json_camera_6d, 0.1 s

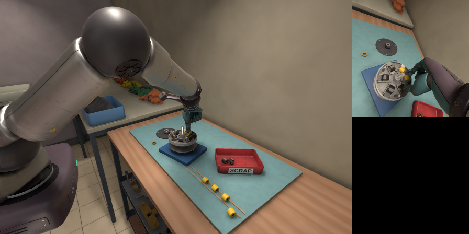R 56 47 786, 3 91 41, 17 -41 90, 12, tips 15 28 125, 15 66 126, 7 44 74, -10 40 66, -21 39 59. Base. Camera 502, -3 -91 -41
{"arm": {"position": [0.056, 0.047, 0.786], "rotation": [-0.986, -0.039, 0.165, 0.166, -0.406, 0.899], "gripper": 0.012, "thumb": [0.015, 0.028, 0.125], "index": [0.015, 0.066, 0.126], "middle": [0.007, 0.044, 0.074], "ring": [-0.010, 0.040, 0.066], "little": [-0.021, 0.039, 0.059]}, "base": [0.000, 0.000, 0.000]}

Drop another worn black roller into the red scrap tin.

{"arm": {"position": [0.055, 0.050, 0.778], "rotation": [-0.923, -0.130, 0.363, 0.385, -0.386, 0.838], "gripper": 0.012, "thumb": [0.015, 0.028, 0.125], "index": [0.015, 0.065, 0.126], "middle": [0.006, 0.044, 0.074], "ring": [-0.010, 0.040, 0.066], "little": [-0.021, 0.039, 0.059]}, "base": [0.000, 0.000, 0.000]}
